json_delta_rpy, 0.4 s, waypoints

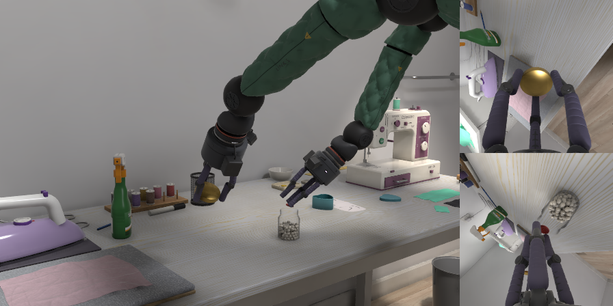R 532 -461 108, 71 13 -69, -68 -12 -72, 24. L 696 -176 193, 35 -39 -85, -93 -9 -35, 54. Camera 496 867 455, 14 -98 -17, -99 -15 0

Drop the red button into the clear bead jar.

{"right": {"position": {"x": -2.0, "y": 3.1, "z": -1.7}, "rotation": {"roll": 0.1, "pitch": 0.1, "yaw": 0.0}, "grip": 0.35}, "left": {"position": {"x": -0.1, "y": 0.1, "z": 0.1}, "grip": 0.41}}
